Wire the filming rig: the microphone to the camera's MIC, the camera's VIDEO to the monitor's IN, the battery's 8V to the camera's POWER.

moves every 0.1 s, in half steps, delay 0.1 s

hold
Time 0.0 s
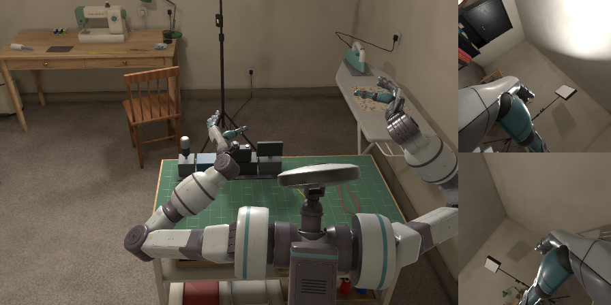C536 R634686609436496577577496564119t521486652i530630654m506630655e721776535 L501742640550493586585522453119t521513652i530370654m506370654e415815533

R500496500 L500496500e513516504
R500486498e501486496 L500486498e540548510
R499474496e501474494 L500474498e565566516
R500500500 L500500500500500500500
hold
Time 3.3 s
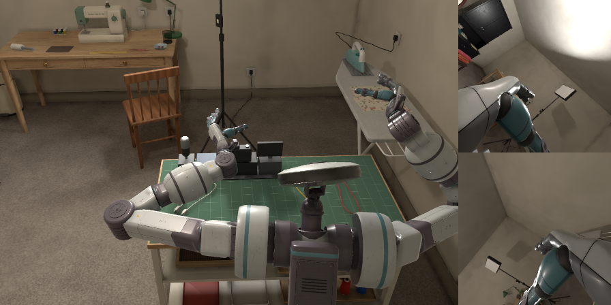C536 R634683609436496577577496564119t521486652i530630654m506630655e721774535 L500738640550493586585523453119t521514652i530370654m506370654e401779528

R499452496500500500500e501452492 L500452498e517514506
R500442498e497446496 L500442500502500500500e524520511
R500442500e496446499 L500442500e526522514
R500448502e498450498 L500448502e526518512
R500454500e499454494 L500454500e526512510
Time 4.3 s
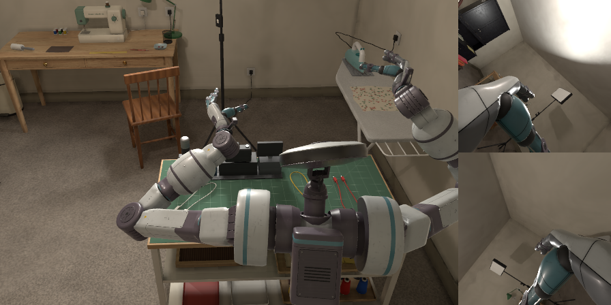C536 R634658608436495577577495564119t521486652i530630654m506630655e720750532 L500713639550493586585523453119t521514652i530370654m506370654e412785533

R500460500e499458494 L500460500e534510509
R500460500e499458494 L500458500e538510508
R500458498e499456492 L500458500e542510508
R500456500e499454492 L500456500e548512509
R500454500e500452490 L500454500e556516512
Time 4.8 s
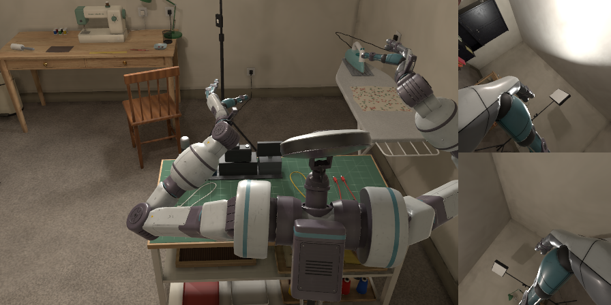C536 R634648608436495577577495564119t521486652i530630654m506630655e720739531 L500702639550493586585523453119t521514652i530370654m506370654e421787535

R500454500e500452490 L500454500e563520513
R500458500e499454490 L500456500e573524513
R500464502e500460488 L500464502e582528508
R501474504e501464480 L502476502e585530497
R503490506498500500500e502478484 L503492504e589540499
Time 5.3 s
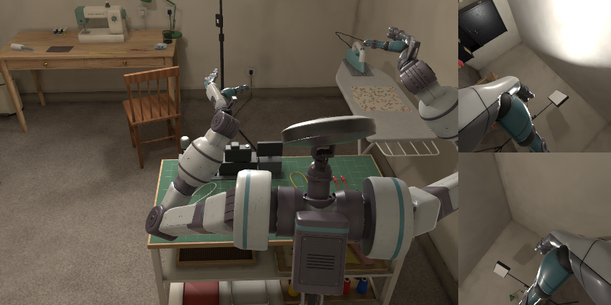C536 R633637608436495577577495564119t521486652i530630654m506630655e720728528 L500692639550493586585523452119t521514652i530370654m506370654e437792537

R503502506 L501502504e574540505
Le542526508
L498498502500498500500
hold
hold
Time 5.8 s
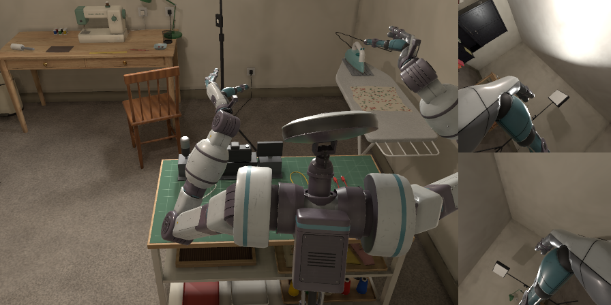C536 R634637609436496577577496564119t521486652i530630654m506630655e720726526 L500692640550494587585523453119t521514652i530370654m506370654e451799537

hold
Li498500500m500515500
L502498500i495500500m500547489
Li493500499m502567461
Li494500499m503554442
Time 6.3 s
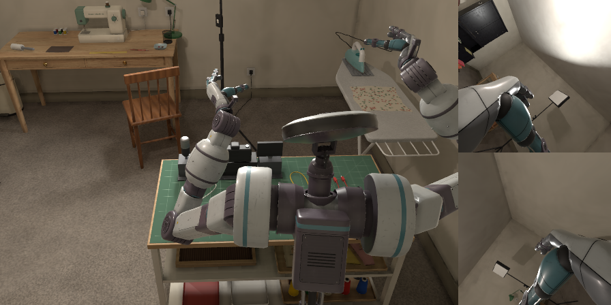C536 R634637609436496577577496564119t521486652i530630654m506630655e720726526 L500692640550493587585523453112t521514652i528371653m506392653e451799538

Lm503525454
hold
Lm500501494
hold
hold
Ri498500500m500488500
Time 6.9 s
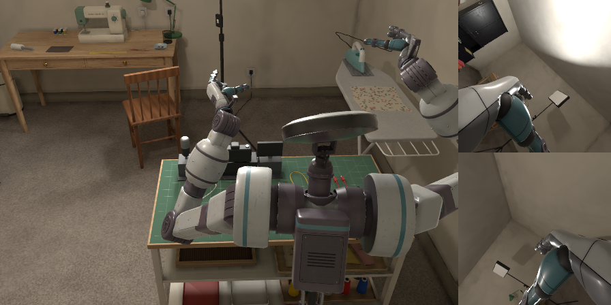C536 R634637609436496577577496564119t521486652i530630654m506630655e720726526 L500692640550493587585523453085t521514652i522371653m509446593e451799538

Ri495500500m500458491
Ri493500499m501434464
Ri494500499m503443446
Rm501471456
Rm501493476
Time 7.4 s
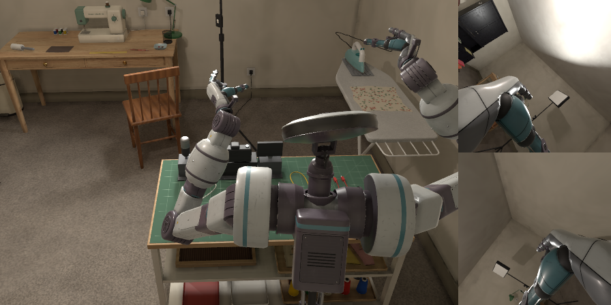C536 R634637609436496577577496564087t521486652i523629653m507558609e720726526 L500692640550493587585523453085t521514652i522371653m509446593e451799538

Rm501498490
hold
hold
hold
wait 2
R504514497495498495500t500501500i500495501 L498506498495504505500t500499500i500505501
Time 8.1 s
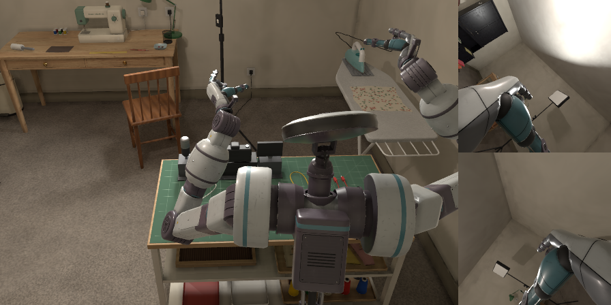C536 R634637609436496577577496564085t521486652i522629653m509554593e720726526 L500692640550493587585523453085t521514652i522371653m509446593e451799538

R510532497490496487500t500504501i500489502 L495512497489508510500t500496501i500511502
R517546493487494482500t500507501i500487501 L493516493484510515500t500493501i500513501
R521556491486492476500t500509501i500488501 L493518491481512519500t500491501i500512501
R525566490484488472500t500510500i500489500 L493524491477514522500t500490500i500511500
R527574490481488470500t500510500i500490500 L491528491476514526500t500490500i500511500
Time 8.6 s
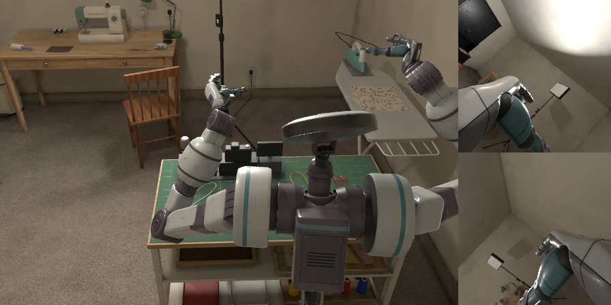C536 R636646608434509574574492567070t522494653i522615654m509554593e725726516 L499695639555506583580525445070t522506653i522385654m509446593e440793534

R527576492481488468500t500510500i500489494 L491528491476516528500t500490500i500511494
R525578492483488466500t500510500i501490489 L491528491476516528500t500489500i501510489e418422466
R525578492485488466500t500510498i502491484 L491528493478516530500t500490498i502509484
R525578490487488466500t500510492i502492487 L491528493478516532500t500490492i502508487
R525578490486488464500t502511484i502491492 L493528493480516531500t502489484i502508492
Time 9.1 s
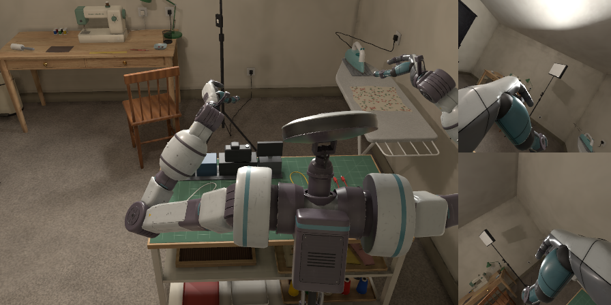C536 R643667605433538564563484576045t522510653i523596643m509554593e733724495 L498704636560535572565530431044t522489653i523404643m509446593e420776526

R525578492486488464500t502510483i502491498 L493528493482516531500t502490483i501509498
R523578492489488465500t501509488i501490499 L495530493482516531500t501491488i501510499
R523578492491488465500t500509495i500495500 L495528493485516533500t500492495i500505500
R523580490492488463500t500509499i500495500 L493528493485516533500t500491499i501505500
R523580490492488463500t500507500 L495530493487516534500t500493500
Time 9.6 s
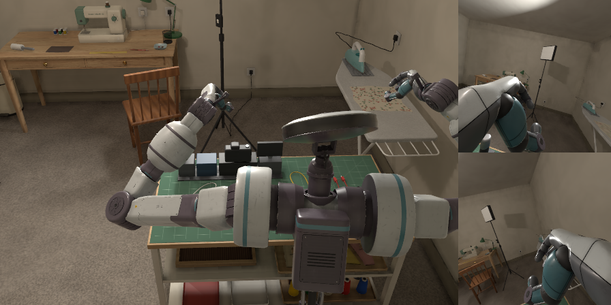C536 R649688603443563552548474584021t524527634i526582635m509554593e736720479 L496712634555561556546534418021t524473634i526418635m509446593e408759520

R523580490495488464500t500503500 L495528491489516534500t500497500
R523580490497488464500t500502500 L495530493489516534500t500498500
R521580491499488464500t500502500 L495530493491516534500t500498500
R521580489499488464500 L497530492493516535500t500496500
R521582489501488464500t501502499i501497499m500500499 L499532490493516535500t500498499i500503499m500500499
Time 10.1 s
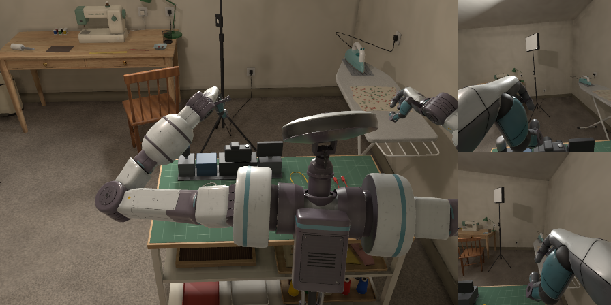C536 R656709600461581545528464589012t524534634i526579635m509554593e736713465 L494721631540581543523536410012t524466634i526421635m509446593e403746518

R521580489503488463500t500501500i500500499m500501500 L499532490495516535500i499500500m499500500
R521582489503488463500t500501499i500499499 L499532490497516535500i500501499m500500499
R521580489505490465500t500501500i500502501 L497530490499514535500t500499500i500499500m500500501
R519574489505490469500i500501501 L499530492499512531500
R515562490506490473500 L499524492500512526500i500499501
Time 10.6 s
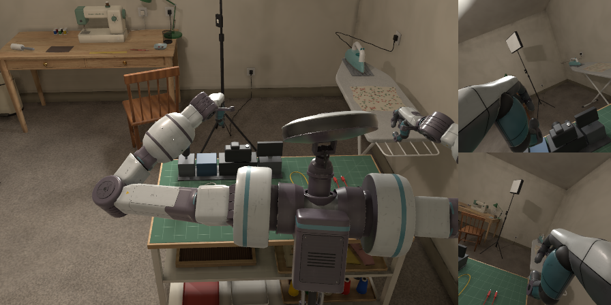C536 R661728597482588543508458590010t524536633i526578634m509555593e736705455 L493729629521591536501537407009t524463633i526422635m508446592e402741518

R511548492503494479500e500494486 L499518494501510520500
R507534495502496486500 L499514496500506514500
R504518497 L500508498499504508500
hold
R500500500500500500500 L500500500500500500500
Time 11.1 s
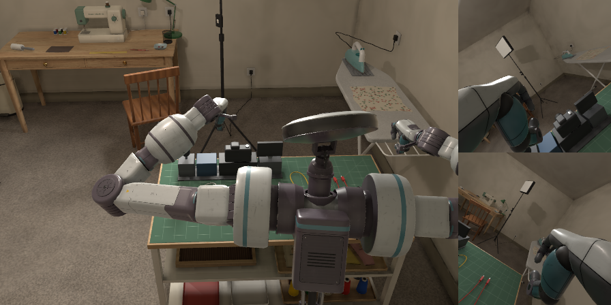C536 R665741595497589546494454589010t524537633i526579635m509555593e735703452 L492734627506593535486536408009t524463633i526421635m508446593e402740519

L500500500
hold
hold
B500501501
B500503501
B499506501
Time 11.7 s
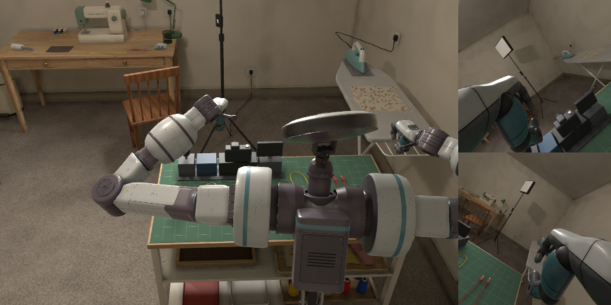C536 R665742595497589546494454588010t524537633i526579635m509555593e735703452 L491734627505593535486536408009t524463633i526421635m508446593e401740519

B499509501
B499512501
B499514502
B498516502
B498518502
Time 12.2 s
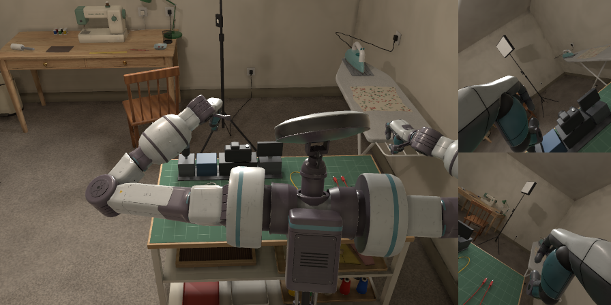C536 R659741596497589546493454588010t524537633i526579635m509555593e730703453 L485734627505593535487536408009t524463633i526421635m508446593e396740518

B498521502
B498523503
B497525504
B497527504
B497529503
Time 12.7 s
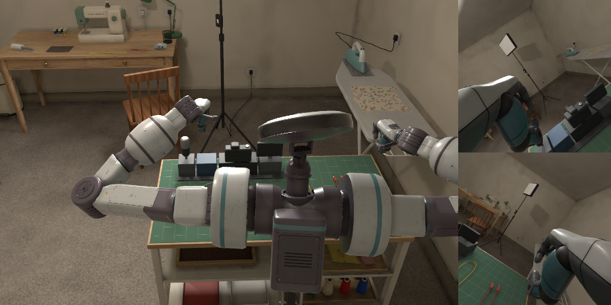C536 R646742597496589546493454588010t524537633i526579635m509555593e719703454 L472734626505593535488536407009t524463633i526421635m508446593e385740516

B497531503
B496533504
B496535505
B496536505
B496537505
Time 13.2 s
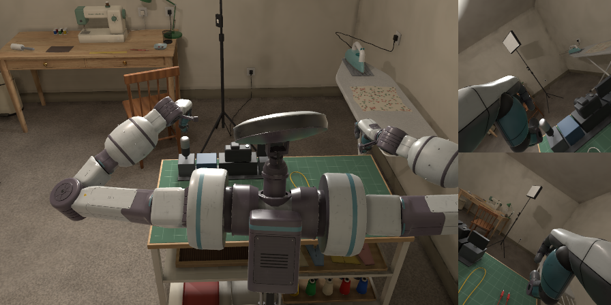C536 R627741598495589546491454588010t524537633i526579635m509555593e703703456 L453734624504593536489536407009t524463633i526421635m508446593e368740514

B496538505
B496540505
B496541505
B495542505
B495542505
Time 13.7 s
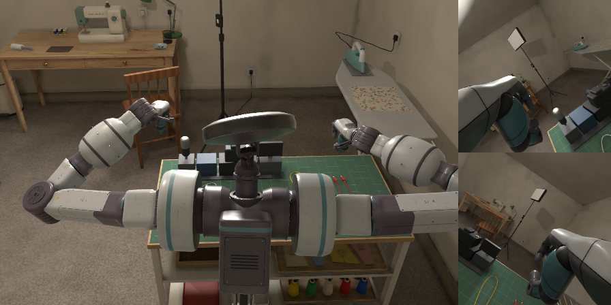C536 R605742599495589546490454588010t524537633i526579635m509555593e683703459 L430734622504593536491536407009t524463633i526421635m508446593e347740510

B495542505
B496543506
B496543506
B496543505
B495543505
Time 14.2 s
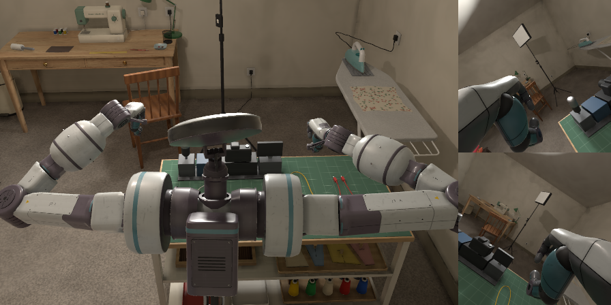C536 R580741599494589546488454588010t524537633i526579635m509555593e661703461 L405734619503593536493536407009t524463633i526421635m508446593e324740505

B495543505
B495542506
B496542505
B496541505
B496540505
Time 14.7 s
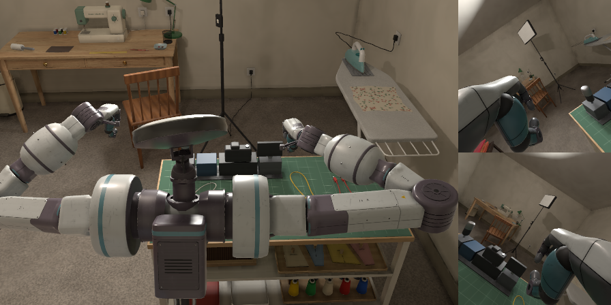C536 R558741599493589546487454588010t524537633i526579635m509555593e640703462 L382734616503593536494536407009t524463633i526421635m508446593e302740501

B495539505
B496538505
B496537505
B496535505
B496534504
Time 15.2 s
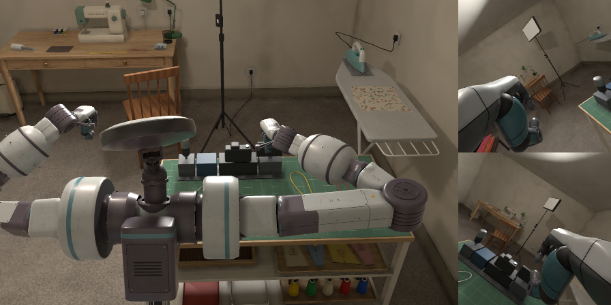C536 R533741599492589546485454587010t524537633i526579635m509555593e620703464 L357734613502593536496536407009t524463633i526421635m508446593e281740496

B497532504
B497530504
B497528504
B497526503
B498524503
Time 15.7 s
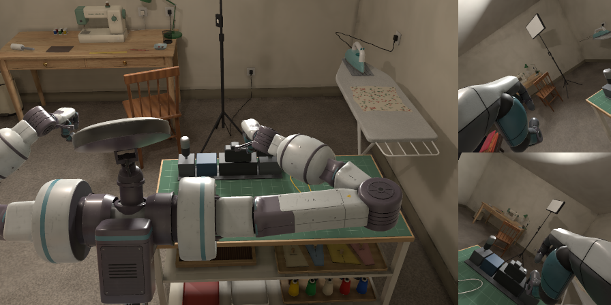C536 R516741598492589545484454587010t524537633i526579635m509555593e603703464 L340734610501593536497536407009t524463633i526421635m508446593e264740492

B498522502
B498520502
B498517502
B498514502
B499512502
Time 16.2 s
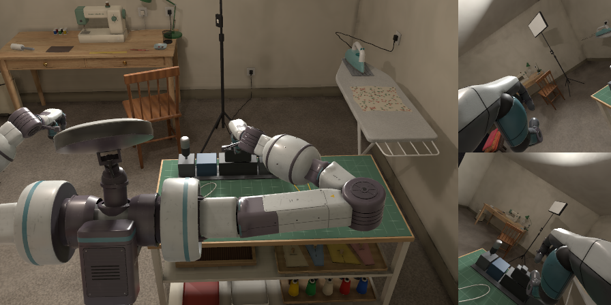C536 R504741598491589545483454587010t524537633i526579635m509555593e592703464 L328734608501593536498536407009t524463633i526421635m508446593e253740489

B499510501
B499507501
B499505501
hold
B500502498
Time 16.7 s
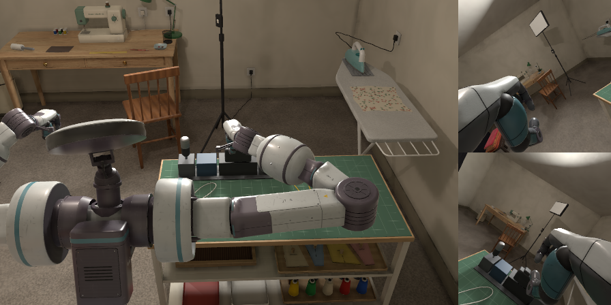C536 R500741598491589545483454587010t524537633i526579635m509555593e588703465 L324734607501593536498536407009t524463633i526421635m508446593e248740487

B500504493
B500509487
B500513481
B501517476
B501521472
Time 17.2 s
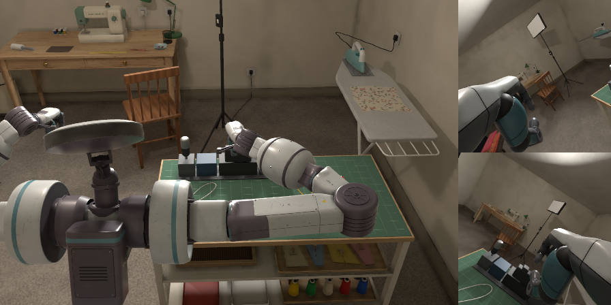C536 R502742594493589546486454588010t524537633i526579635m509555593e585703459 L327734610502593536495536407009t524463633i526421635m508446593e247740493

B501524467
B501527462
B501529457
B501532454
B501535450
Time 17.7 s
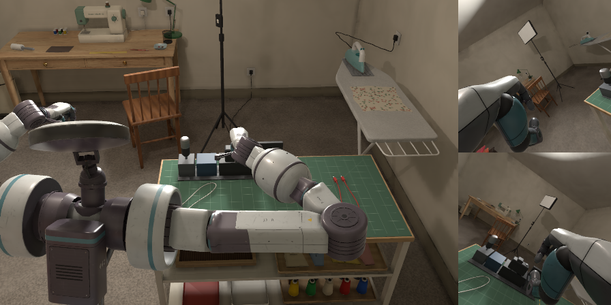C536 R507741582499589546498454589010t524537633i526579635m509555593e573703439 L335734621507593535483536408009t524463633i526421635m508446593e241740514

B502537448
B502539445
B502540443
B502541442
B502541441
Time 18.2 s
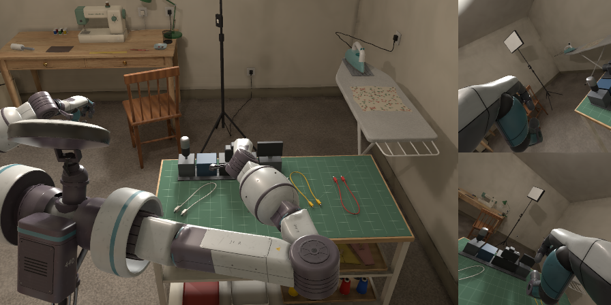C536 R512741563507589546515454587010t524537633i526579635m509555593e550702411 L351734634513593533465536413009t524463633i526421635m508446593e238740546

B502541441
B503541441
B503541442
B502540443
B502538445
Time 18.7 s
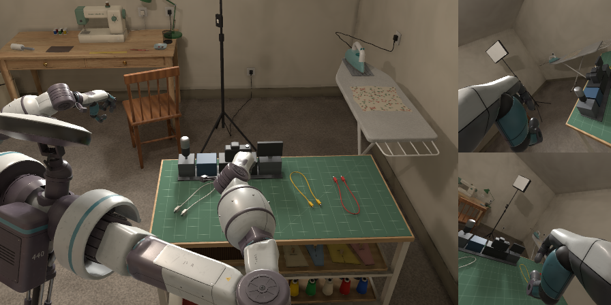C536 R513741543517589543532454583010t524537633i526579635m509555593e519702385 L370734645520593530448536422009t524463633i526421635m508446593e242740582

B502536448
B501535451
B501532454
B501530457
B501527462
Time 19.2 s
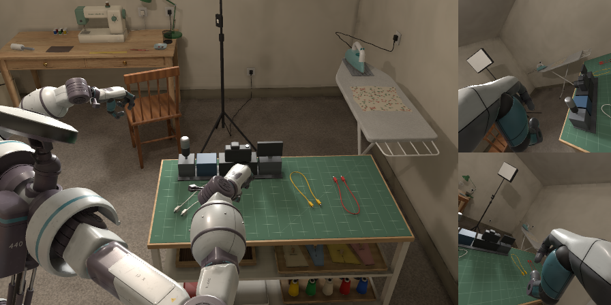C536 R511741525524589540546454576010t524537633i526579635m509555593e488702369 L388734651525593526435536433009t524463633i526421635m508446593e251740613

B501524467
B501520472
B500516476
B500512482
B500508487
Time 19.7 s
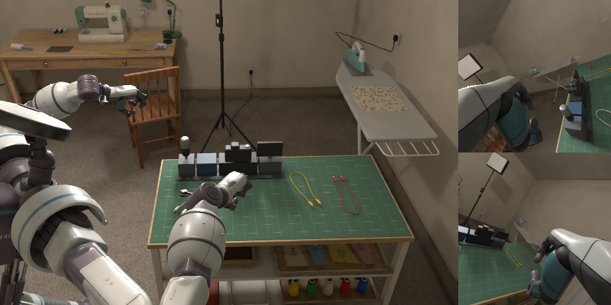C536 R508741515528589537554454570010t524537633i526579635m509555593e467702362 L399734654528593523429536440009t524463633i526421635m508446593e260740631

B500505493
hold
B500501499
B500501498
B500503496
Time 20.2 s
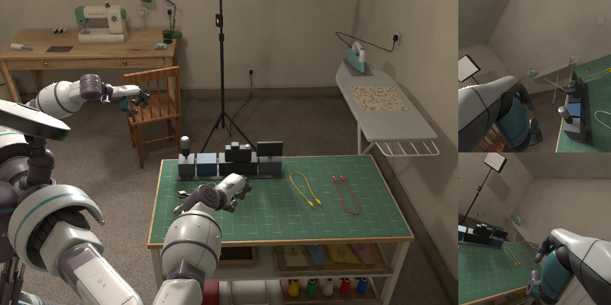C536 R508741513529589536555454569010t524537633i526579635m509555593e462703360 L402734654528593522427536441009t524463633i526421635m508446593e262740635

B500504495
B500505493
B500506492
B500507490
B500508489
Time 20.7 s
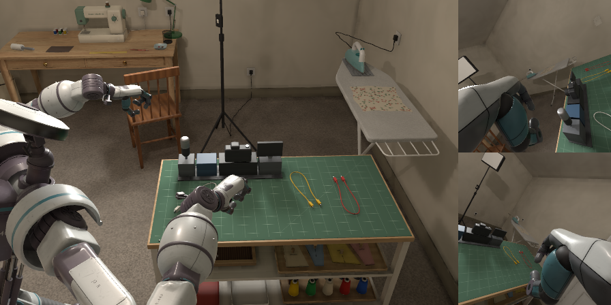C536 R507741511530589535557454568010t524537633i526579635m509555593e459703359 L404734654529593522426536443009t524463633i526421635m508446593e264740638

B500508488
B500509488
B500509487
B500510486
B500510485
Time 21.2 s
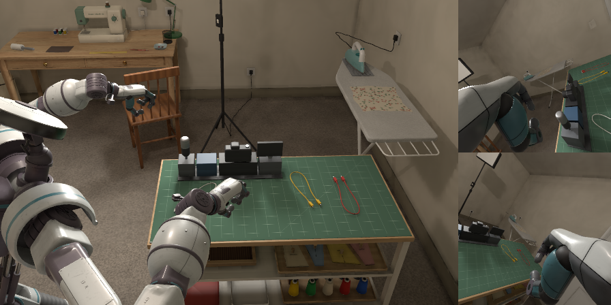C536 R505741507531589534560454565010t524537633i526579635m509555593e451703357 L409734654529593520424536446009t524463633i526421635m508446593e267740644

B500511485
B501511484
B501512484
B500512483
B500512483
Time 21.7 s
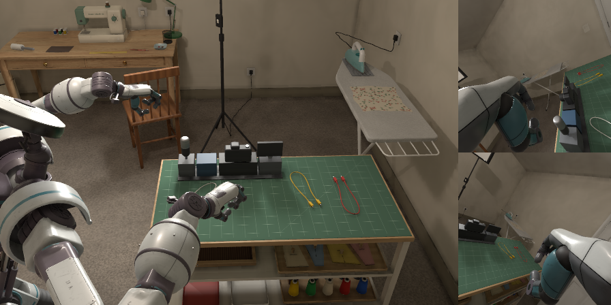C536 R503741502533589533563454562010t524537633i526579635m509555593e440703356 L414734654530593519421536450009t524463633i526421635m508446593e273740652

B500511483
B500511484
B500511485
B500511485
B500510485
